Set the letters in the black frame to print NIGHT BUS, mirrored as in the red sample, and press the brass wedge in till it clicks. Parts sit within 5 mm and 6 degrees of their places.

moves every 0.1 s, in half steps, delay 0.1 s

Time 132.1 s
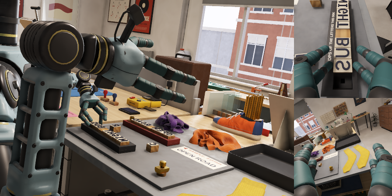C511 R512514403572512568560537430112t519434631i519566631m481566631r481434631e464583363 L456597595546567442422501438051t519534631i519466631m481471630r481529630e381568570

L503460493m500497501
L507456486
L517456474
L532460457e498494502
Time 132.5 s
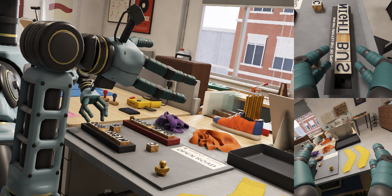C511 R512514403572512568560537430112t519434631i519566631m481566631r481434631e464583363 L457591594546567442422501438051t519534631i519466631m481466631r481533631e381568570

L550468435500498500500
L568478413
L579486396500498500500
L586494389500498500500
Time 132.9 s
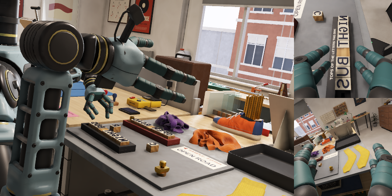C511 R512514403572512568560537430112t519434631i519566631m481566631r481434631e464583363 L464586586546568443422500437051t519534631i519466631m481466631r481534631e381567570

L589496384
L591498384500498500500e526486519
L591498384500496498500e534476526
L591498384500496498500
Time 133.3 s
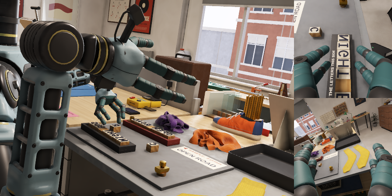C511 R512514403572512568560537430112t519434631i519566631m481566631r481434631e464583363 L479585568546569444422500437051t519534631i519466631m481466631r481534631e384567572

L589498384
L589498384
L587500386500496500500e579436539
L584500393e590478521
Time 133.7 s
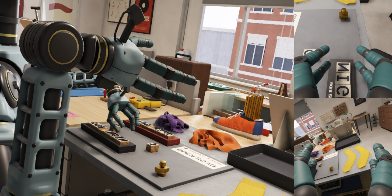C511 R512514403572512568560537430112t519434631i519566631m481566631r481434631e464583363 L492585551547569444423500436051t519534631i519466631m481466631r481534631e393560578

L585502397500494500500e601532496
L588502392
L592506388
L593510383502498500500
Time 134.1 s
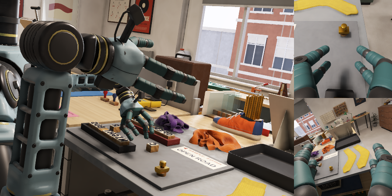C511 R512514403572512568560537430112t519434631i519566631m481566631r481434631e464583363 L508586532547569445425499434051t519534631i519466631m481466631r481534631e408561579

L588516388
L576524401
L559528421502498498500
L541528443
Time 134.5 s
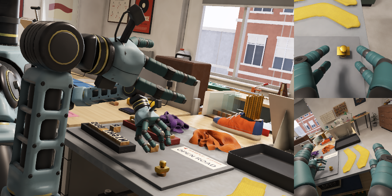C511 R512514403572512568560538429112t519434631i519566631m481566631r481434631e464583363 L522588515547570446425499434051t519534631i519466631m481466631r481534631e427571571

L525522464
L513514481
L505506493500498500500
L500502498
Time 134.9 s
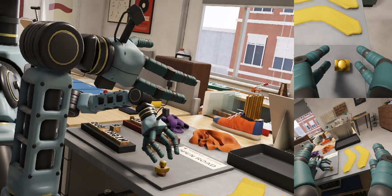C511 R512514402572512568560538430112t519434631i519566631m481566631r481434631e464583363 L528592507548570447426500433051t519534631i519466631m481466631r481534631e433574566

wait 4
L498500502
hold
hold
L498498502
hold
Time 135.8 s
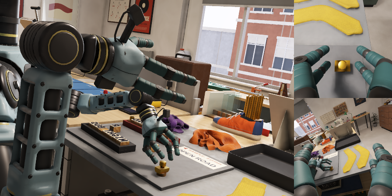C511 R512514403572512568560538430112t519434631i519566631m481566631r481434631e464583363 L528593507548570447426500433051t519534631i519466631m481466631r481534631e433574566

hold
L498506500t500498500i500503500m500504500r500496500
L498516500t500492499i500512498m500512498r500488498
L498532500500498498500t500496499i500506499m500506499r500494499
L498540502t500501500i500499500m500499500r500502500
L498538502i500495501
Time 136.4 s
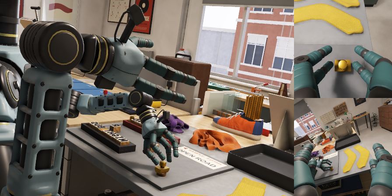C511 R512514402572512568560538430112t519434631i519566631m481566631r481434631e464583363 L528594507548570447426500433042t519530631i519471630m481471631r481528630e433575565

L498526500t500503501r500505501
L498514500
hold
hold
